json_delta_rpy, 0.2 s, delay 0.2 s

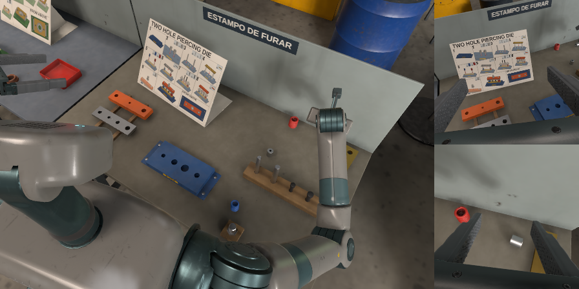R 751 -376 182, 66 -7 -75, -12 -99 -1, 80. L 428 412 458, 77 -46 -43, -49 -87 5, 128. Base. Camera -22 -252 1051, 52 20 -83, 34 -94 -1

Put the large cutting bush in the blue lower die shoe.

{"right": {"position": {"x": 11.0, "y": -13.3, "z": -35.7}, "rotation": {"roll": 0.1, "pitch": 0.3, "yaw": -4.4}}, "left": {"position": {"x": 0.0, "y": -0.4, "z": 0.1}}}
